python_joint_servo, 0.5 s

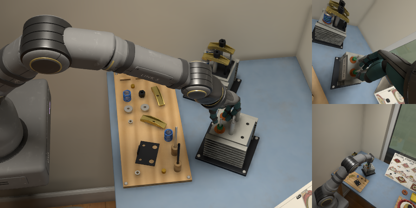R joints 23 40 23 86 3 27 -32, 603 -9 139, -7 -2 -100, 93 35 -7, 19, tips 13 24 105, 20 55 105, 6 55 106. Torso joints 579. Base. Camera 355 -720 1071, 8 64 -77, 99 -12 0
arm.servo_j([0.408, 0.691, 0.400, 1.501, 0.054, 0.479, -0.558])
arm.gripper.move(0.019)
arm.move_thumb(0.013, 0.024, 0.105)
arm.move_index(0.020, 0.055, 0.105)
arm.move_middle(0.006, 0.055, 0.106)
torso.move(0.579)
base.move(0.000, 0.000, 0.000)

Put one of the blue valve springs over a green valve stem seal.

arm.servo_j([0.419, 0.550, 0.409, 1.714, 0.088, 0.372, -0.507])
arm.gripper.move(0.035)
arm.move_thumb(0.013, 0.015, 0.104)
arm.move_index(0.020, 0.063, 0.105)
arm.move_middle(0.006, 0.063, 0.106)
